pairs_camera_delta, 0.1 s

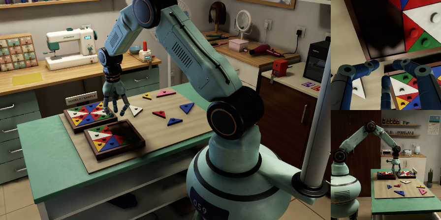R -210 10 1227, 1 88 48, -97 -11 23, 30, tips 0 -23 147, 20 12 147, -20 11 146. Base. Camera 672, -1 -88 -48

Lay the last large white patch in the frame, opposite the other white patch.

position x=+25 y=-25 z=+46 rotation rx=-0.1 ry=-10.3 rz=-6.1 grip=+1 thumb thumb_x=+0 thumb_y=+0 thumb_z=+0 index index_x=+0 index_y=+1 index_z=-1 middle middle_x=+0 middle_y=+0 middle_z=+0 | base forward=+0 left=+0 turn_left=+0.0
